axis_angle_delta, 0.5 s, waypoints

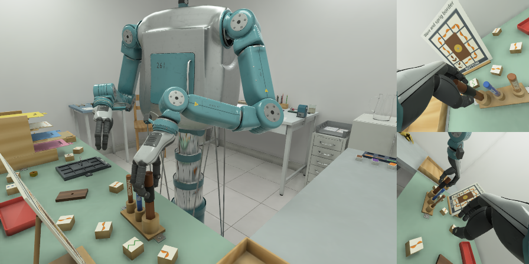R 376 -79 172, 31 18 -93, 64 69 34, 28, tips 15 25 125, 21 68 125, 4 69 125. L 440 166 130, 1 1 -100, -99 -13 -1, 33, tips 16 -23 125, 24 -70 126, 6 -71 126. Base. Camera 803 512 417, -83 -48 -28, -50 87 1

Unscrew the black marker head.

right position: 0.0 0.0 0.0; gripper: 2.8; thumb: 0.0 0.0 0.0; index: 0.0 0.0 0.0; middle: 0.0 -0.1 0.0
left position: 0.0 0.0 0.0; rotation: -0.01 0.01 -1.00 59.3; gripper: 3.2; thumb: 0.0 0.0 0.0; index: 0.0 0.0 -0.1; middle: 0.1 0.0 0.0
base: 0.0 0.0 0.0
